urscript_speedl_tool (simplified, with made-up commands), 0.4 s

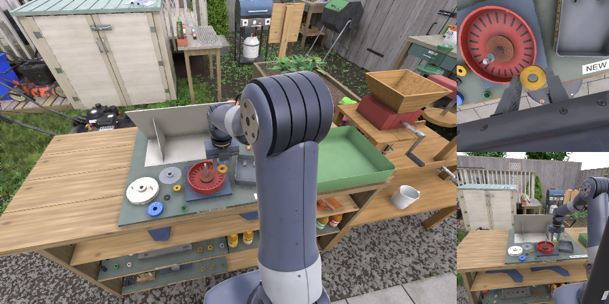R -22 555 491, 0 100 1, 98 0 21, 39. Base. Camera 690, 0 70 72, 100 0 0

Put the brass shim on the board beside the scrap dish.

speedl(in_tool([-0.106, 0.154, 0.136, 0.00, 0.00, 0.00]), a=5)
rq_move(255)
set_base([0.000, 0.000, 0.000])
